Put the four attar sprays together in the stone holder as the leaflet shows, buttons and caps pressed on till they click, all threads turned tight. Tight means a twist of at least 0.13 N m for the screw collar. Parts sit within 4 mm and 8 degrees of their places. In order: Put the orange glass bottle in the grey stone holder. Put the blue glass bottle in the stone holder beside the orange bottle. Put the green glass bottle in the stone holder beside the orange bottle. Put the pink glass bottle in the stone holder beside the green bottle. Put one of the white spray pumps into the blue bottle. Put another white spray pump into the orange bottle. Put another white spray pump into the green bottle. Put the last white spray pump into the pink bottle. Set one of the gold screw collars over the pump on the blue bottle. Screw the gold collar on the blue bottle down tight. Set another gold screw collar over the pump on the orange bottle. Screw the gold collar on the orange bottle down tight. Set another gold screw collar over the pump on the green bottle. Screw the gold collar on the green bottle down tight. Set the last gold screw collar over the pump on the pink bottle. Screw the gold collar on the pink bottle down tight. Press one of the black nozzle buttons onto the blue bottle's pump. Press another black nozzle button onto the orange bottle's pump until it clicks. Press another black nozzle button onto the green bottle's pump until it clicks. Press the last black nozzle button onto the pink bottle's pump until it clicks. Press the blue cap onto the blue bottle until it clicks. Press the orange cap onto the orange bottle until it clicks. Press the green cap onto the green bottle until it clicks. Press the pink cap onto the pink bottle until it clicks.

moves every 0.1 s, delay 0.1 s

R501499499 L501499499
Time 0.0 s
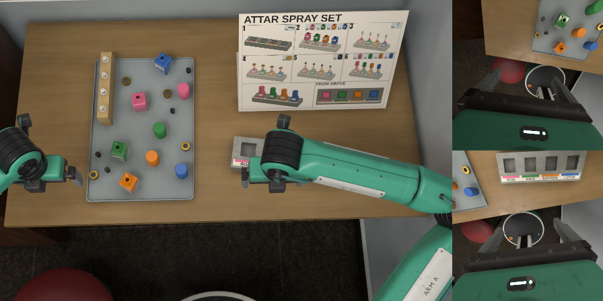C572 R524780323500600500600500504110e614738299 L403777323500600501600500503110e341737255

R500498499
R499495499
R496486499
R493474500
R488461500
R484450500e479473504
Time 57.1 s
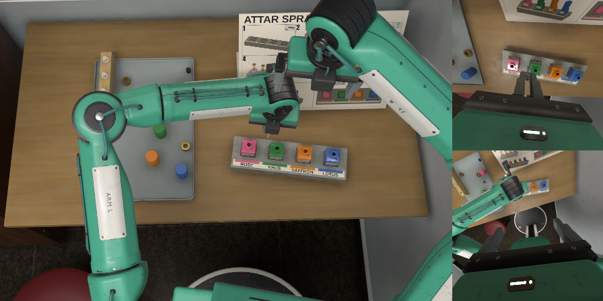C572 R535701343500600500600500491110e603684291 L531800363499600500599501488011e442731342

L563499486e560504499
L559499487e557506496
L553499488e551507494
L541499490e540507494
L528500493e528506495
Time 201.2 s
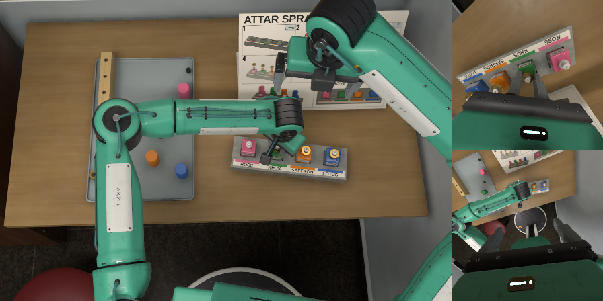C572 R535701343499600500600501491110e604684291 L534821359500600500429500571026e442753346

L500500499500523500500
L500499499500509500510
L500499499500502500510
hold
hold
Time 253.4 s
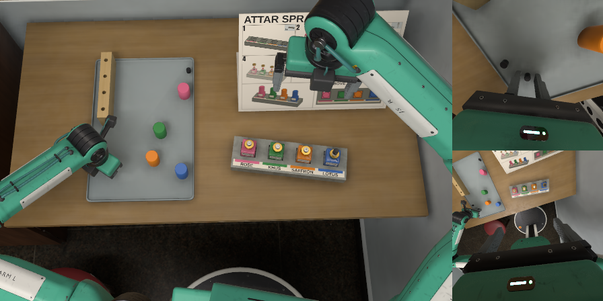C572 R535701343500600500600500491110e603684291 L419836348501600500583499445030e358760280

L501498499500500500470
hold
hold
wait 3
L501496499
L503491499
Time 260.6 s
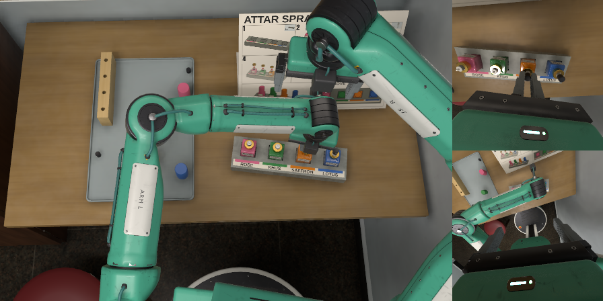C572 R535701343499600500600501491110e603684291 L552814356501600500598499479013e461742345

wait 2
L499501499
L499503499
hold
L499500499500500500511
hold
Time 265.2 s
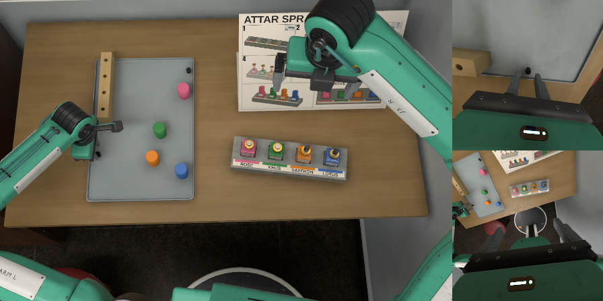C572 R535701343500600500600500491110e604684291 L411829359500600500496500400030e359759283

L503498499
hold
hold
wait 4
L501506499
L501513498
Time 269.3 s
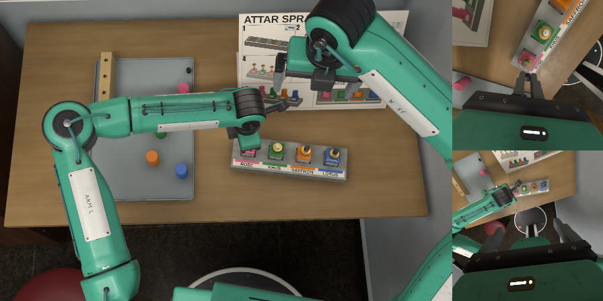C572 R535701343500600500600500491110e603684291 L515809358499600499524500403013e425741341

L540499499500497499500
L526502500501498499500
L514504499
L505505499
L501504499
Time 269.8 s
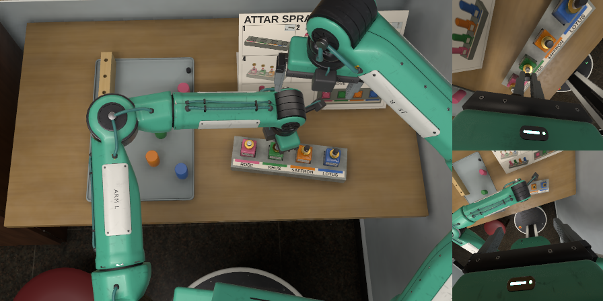C572 R535701343499600500600501491110e603684291 L534810358500600500529500404013e443742345

L500502500
hold
hold
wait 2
L499499499
L498499499
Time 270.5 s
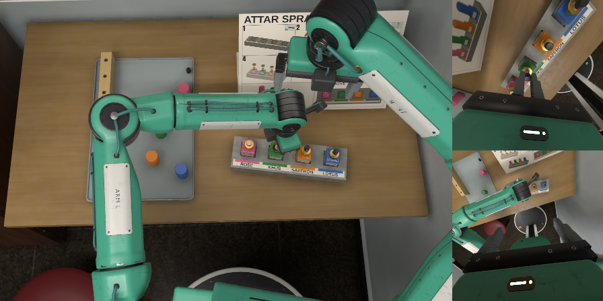C572 R535701343499600500600501491110e603684291 L534812358500600500529500404013e443743345

hold
L499500499
hold
hold
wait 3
L500501499
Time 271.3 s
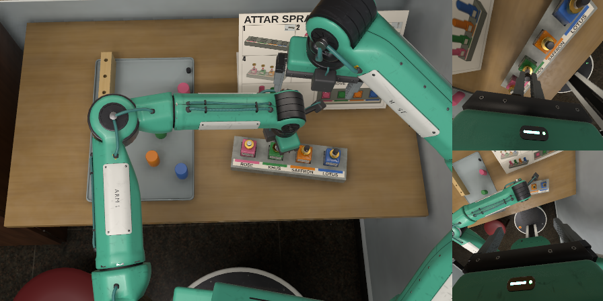C572 R535701343499600500600501491110e603684291 L534812358500600500529500404013e443743345

L500503499
L500504499
L500503499
L500503499
L500503499
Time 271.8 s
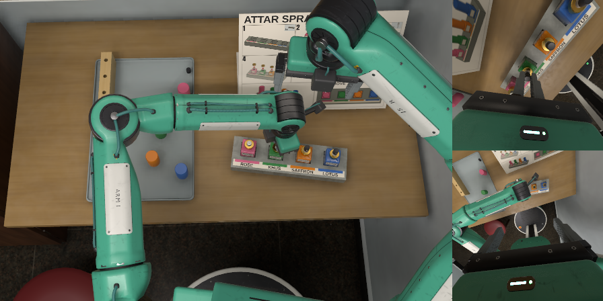C572 R535701343499600500600501491110e603684291 L534814358500600500529500404013e443744345

hold
hold
hold
L499501499
L499503499
L500505499
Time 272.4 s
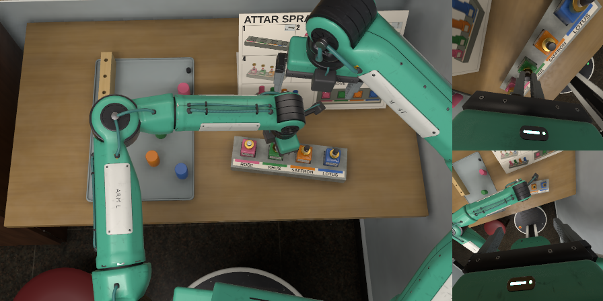C572 R535701343499600500600501491110e603684291 L534815358500600500529500404013e443745345

L500506499
hold
hold
L500502499
L500499499
L500497499
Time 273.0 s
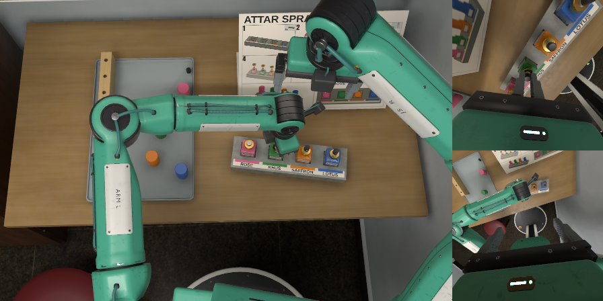C572 R535701343499600500600501491110e603684291 L534815358500600500529500404013e443745345

L500494499
hold
L499496498
hold
hold
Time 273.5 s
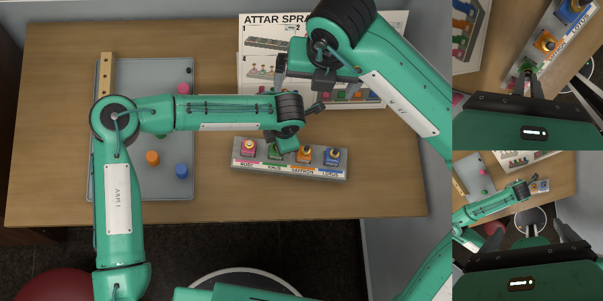C572 R535701343499600500600501491110e603684291 L534814358500600500529500404013e443745345

L500499499
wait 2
L500500499
L500501499
L500502499e502499500
L500502499
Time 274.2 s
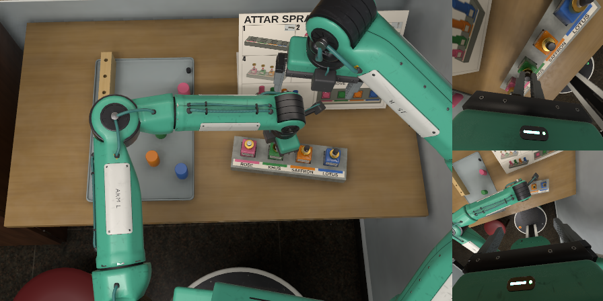C572 R535701343499600500600501491110e603684291 L534815358500600500529500404013e443745345

hold
L499500499500499500511
hold
hold
L500499499
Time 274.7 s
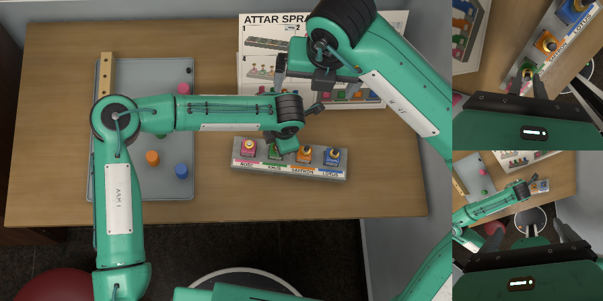C572 R535701343499600500600501491110e603684291 L534815358500600500530500404024e443744345

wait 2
L500496499
L500492499
L498485500500502500500
L494480502500504500500
L486482506500508500500
L476489510500514500506
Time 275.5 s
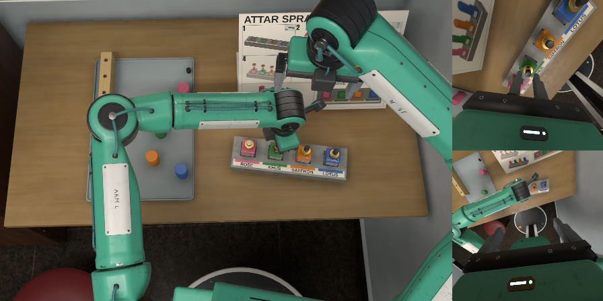C572 R535701343499600500600501491110e603684291 L533810359500600500527500404024e442742345

L464495517500523500500e468502495
L455498523500530500500e461505493
L450499529500535500500e460509492
L448500534500538500500e464512492
L450500538500539500500e470510492
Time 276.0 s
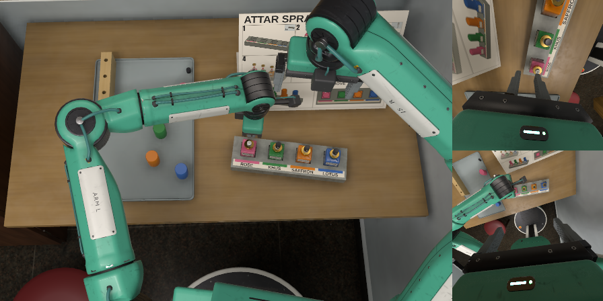C572 R535701343499600500600501491110e603684291 L514807369501600500483500401030e425743342

L453500541500539500500e476511493
L456500544500539500500e485510496
L459500547500539500500e492509498
L463502550501540500500e500509501
L466507551501539500500e508513505
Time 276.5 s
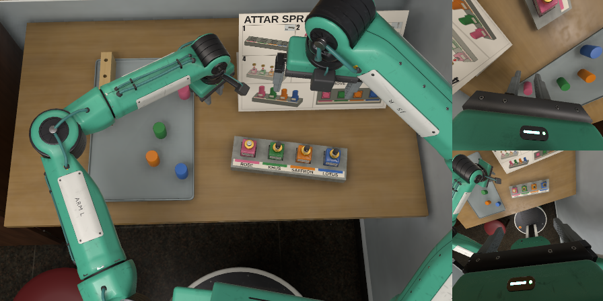C572 R535701343500600500600500491110e604684291 L489807392501600499423500436030e413748338

L471516551501537500500e517515509
L476524549501534500500
L483530541501527500500
L489531530501520500500
L494529518502512501500
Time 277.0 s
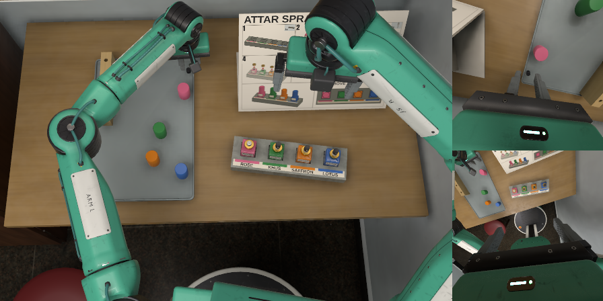C572 R535701344500600500600500491110e603684291 L474819420501600498400501497030e423759343

L498524508502506501500
L501516502
L501508500
hold
hold
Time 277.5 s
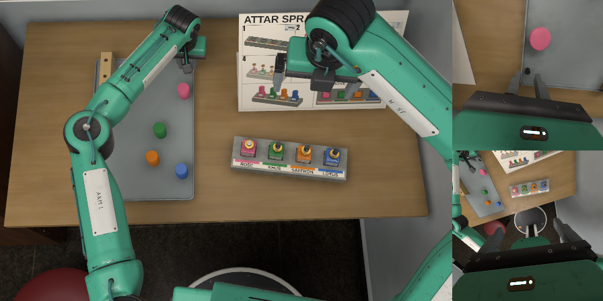C572 R535701343500600500600500491110e604684291 L472829423500600500400500505030e425763343

L501499499
hold
hold
hold
L501498498
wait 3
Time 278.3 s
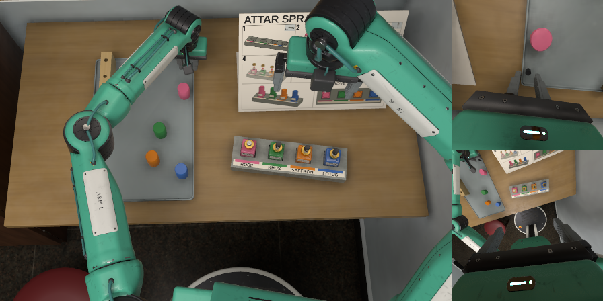C572 R535701343500600500600500491110e604684291 L473829423500600500400500505030e425763343

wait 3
L501496499500494500500
L501493499500486500500e504496501
L500492499500475500500e503495501
L500493499500466500500e503497500
L499496498500461500500e504499502
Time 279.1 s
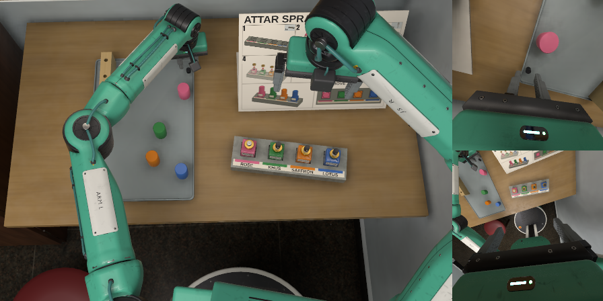C572 R535701343500600500600500491110e604684291 L473827423500600500402500479030e425762343

L500497499500460500500e503499500
L500498499500460501500
L500498499500460501500
L500499498500460500500
L499499498500460500500e504499502
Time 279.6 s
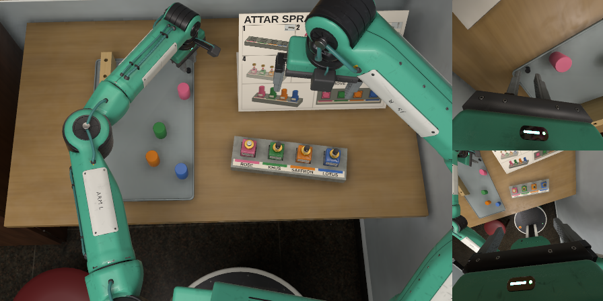C572 R535701343500600500600500491110e603684291 L473826423500600500442500419030e425761343

L499499499500459501500
L500498499501459501500
L501500499500460500500
Re499502502 L500499499500460500500e505499501
L500499499500459500500
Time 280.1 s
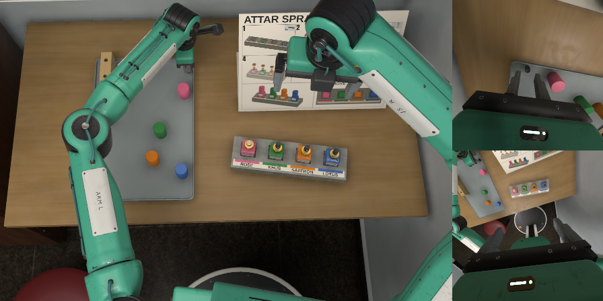C572 R535701343500600500600500491110e604684291 L472826423501600499512499401030e425761343

L500498499500460501500
L500499498500460501500
L500499499500460500500e504500501
L499499499501459500500
L500498499501459500500
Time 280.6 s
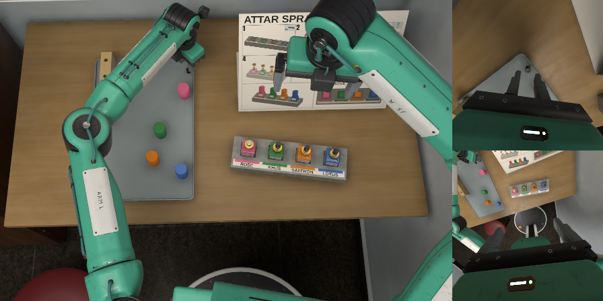C572 R535701343500600500600500491110e604684291 L472826424500600499576499435030e425760343

L500499498500460500500e504498501
L500499499500460500500
L500498499500459501500
L500498499500460501500
L499499499500460500500
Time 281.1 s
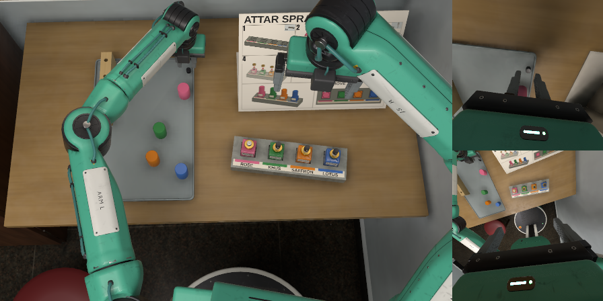C572 R535701343500600500600500491110e603684291 L472826423500600500600500503030e425758343

L499499499500460500500e504499501
L500499498500459500500
L501498498500460500500
L500499498500460500500
L499499499500459501500e505498501
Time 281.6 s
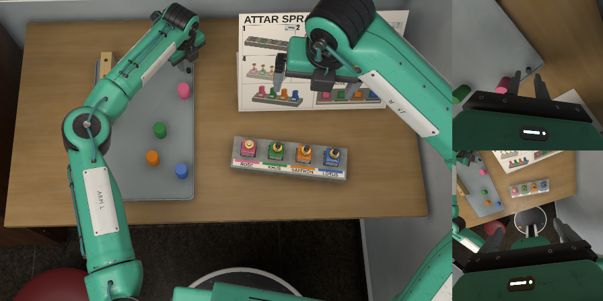C572 R535701343500600500600500491110e604684291 L472826423501600499572500569030e425758343

L500499499500459501500
L501499499501461500500
L500502499501468500500
L499504499500476500500
L500505499500486500500
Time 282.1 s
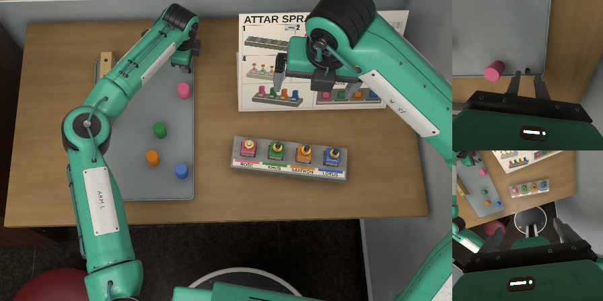C572 R535701343500600500600500491110e604684291 L471827423501600500510500600030e425757343

L501504499
hold
L500499498
L500499498
hold
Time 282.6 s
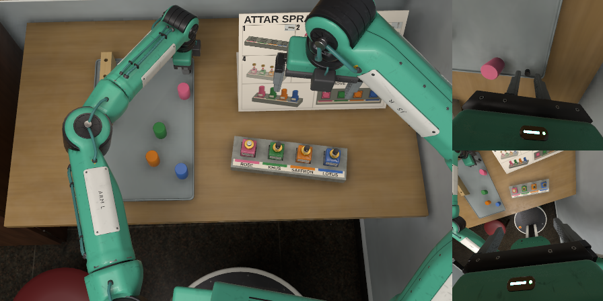C572 R535701343500600500600500491110e604684291 L471829423501600500505500600030e425758343

hold
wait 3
L500505499e506502502
L500512499
L500515500
L500514499
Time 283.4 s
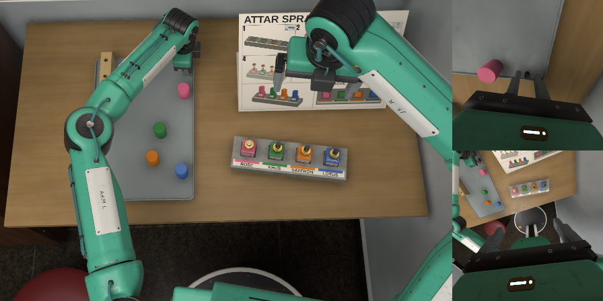C572 R535701343500600500600500491110e603684291 L471832423501600500505500600030e426759344

L500508499
hold
hold
L501498498500500500470
hold
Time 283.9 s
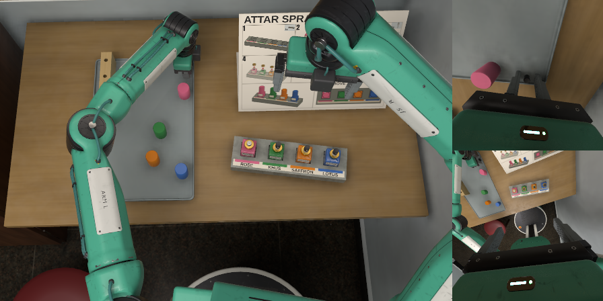C572 R535701343500600500600500491110e603684291 L471835424501600500505500600030e426761344

L500499499
hold
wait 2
L501496499
L501491498
L501481497
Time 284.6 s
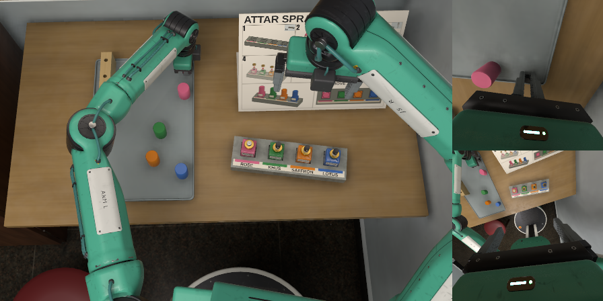C572 R535701343500600500600500491110e603684291 L471835424501600499505500600013e426761344

L500471495500502500500
L502462489500508500500e492480496
L503458480500514500500e486476494
L507460469500522500500e480477491
L510465460500530500500e477480489
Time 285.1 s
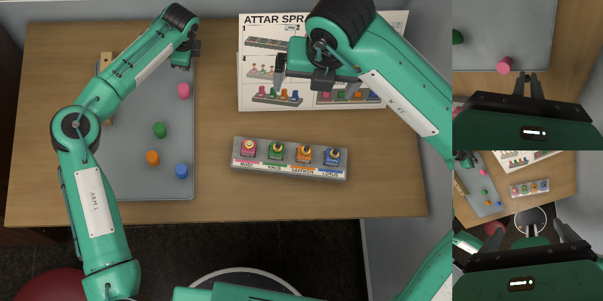C572 R535701343500600500600500491110e603684291 L472818418500600500520500598013e421752342

L514476454499536500500e479485489
L518487451499539500500
L522495452499540500500
L525498454499541500500
L528499455499541500500e500499500
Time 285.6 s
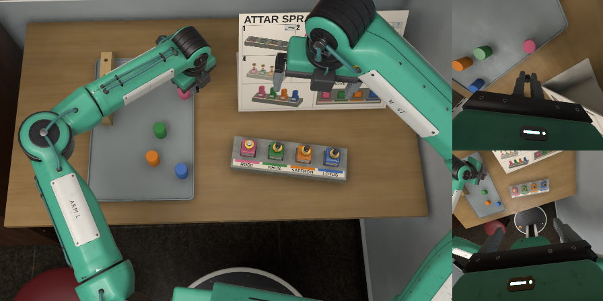C572 R535701343500600500600500491110e603684291 L481809394500600501577499564013e409745336

L531500457499541500500e505498502
L535499460499541500500e513499506
L538500462499541500500e517501508
L540499466499540499500e522501510
L540499469499538499500
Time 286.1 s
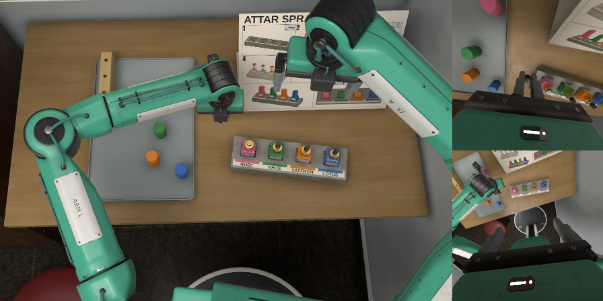C572 R535701343500600500600500491110e603684291 L498809373500600500600500494013e412744337

L537499474500533500500
L532500479500528500500
L524502485500520500500
L515504491500512499500
L507505495500506499500
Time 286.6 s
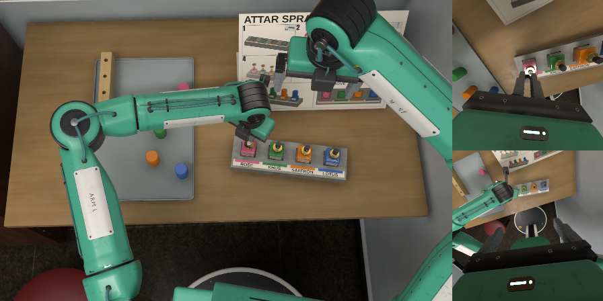C572 R535701343499600500600501491110e603684291 L515810362500600500584500445013e425745342

L502504498
L500502499
hold
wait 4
L500501499
L500504499501501500500
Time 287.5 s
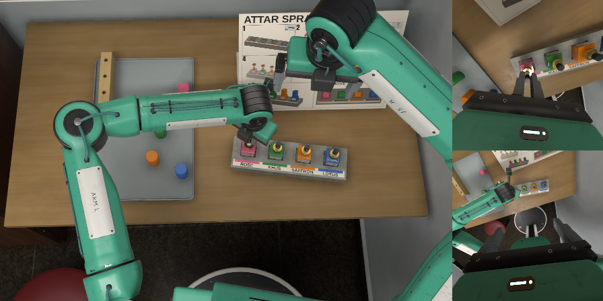C572 R535701343500600500600500491110e604684291 L516812362501600500583499444013e425746342

L500505499
L500503499
L500503499
L500503499
hold
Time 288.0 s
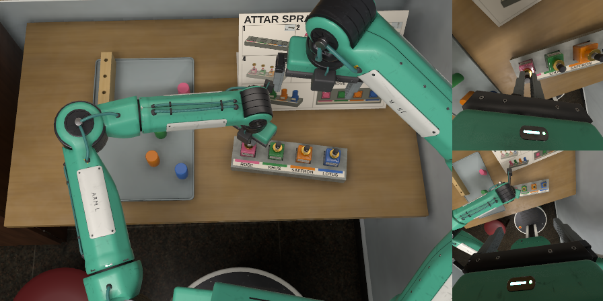C572 R535701343500600500600500491110e604684291 L516814362501600500582500443013e425747342

L500500499
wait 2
L500501499
L500503499e501498500
L500505499e503501501
L500506499
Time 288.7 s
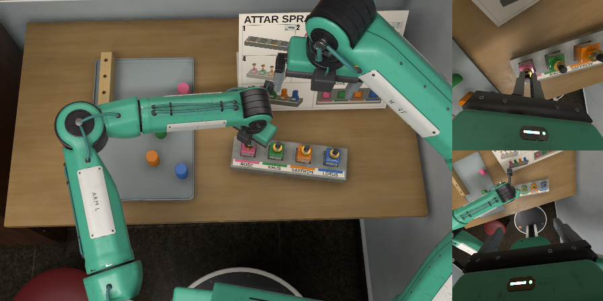C572 R535701343500600500600500491110e604684291 L516815362501600500582500443013e425747342

hold
hold
L500503499
L500500499
L500497499
L500495499
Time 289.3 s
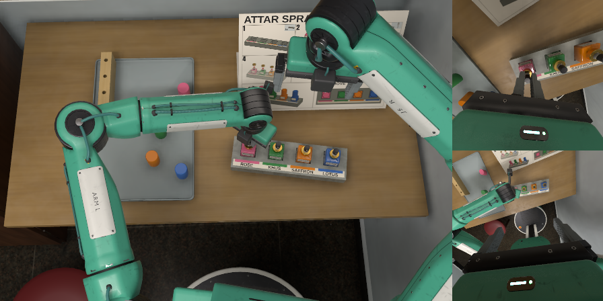C572 R535701343500600500600500491110e604684291 L516815362500600500582500443013e426747342

L500495499
hold
hold
L500498499
hold
hold
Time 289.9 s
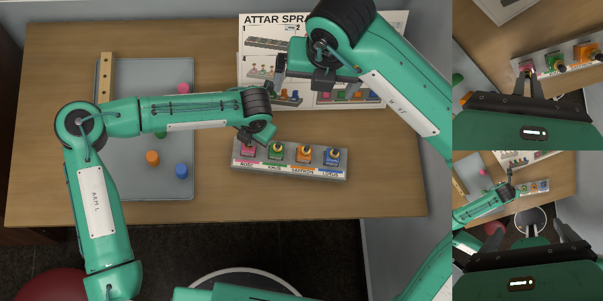C572 R535701343500600500600500491110e604684291 L516814362500600500582500443013e425747342

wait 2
L500501499
L500503499
L500503499
L500501499500500500511
hold
